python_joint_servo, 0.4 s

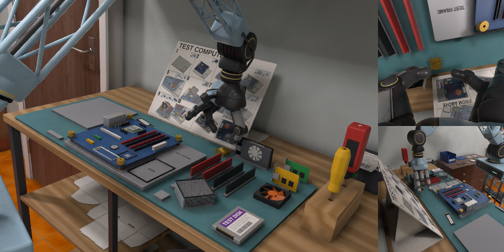R joints 4 39 19 91 -10 52 -74, 776 134 66, 0 7 -100, -2 100 7, 43, tips 0 -34 157, 30 125 156, 0 32 160, -30 120 161. Torso joints 464. Base. Camera 79 -598 514, 57 72 -39, 80 -59 8
arm.servo_j([0.068, 0.675, 0.329, 1.589, -0.172, 0.899, -1.290])
arm.gripper.move(0.043)
arm.move_thumb(0.000, -0.034, 0.157)
arm.move_index(0.030, 0.125, 0.156)
arm.move_middle(0.000, 0.032, 0.160)
arm.move_ring(-0.030, 0.120, 0.161)
torso.move(0.464)
base.move(0.000, 0.000, 0.000)

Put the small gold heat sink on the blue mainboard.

arm.servo_j([0.085, 0.719, 0.335, 1.576, -0.190, 0.876, -1.347])
arm.gripper.move(0.044)
arm.move_index(0.030, 0.126, 0.156)
arm.move_ring(-0.030, 0.125, 0.156)
